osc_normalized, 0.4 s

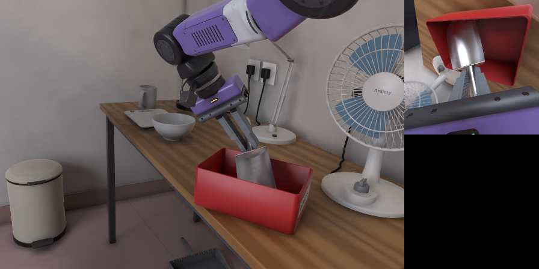R 545 342 132, 57 23 -79, -82 13 -55, 16. Camera 595 -349 370, -21 93 -31, 97 24 7

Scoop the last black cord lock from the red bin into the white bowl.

[0.077, 0.172, -0.018, -0.402, 0.193, 0.004, 1.00]
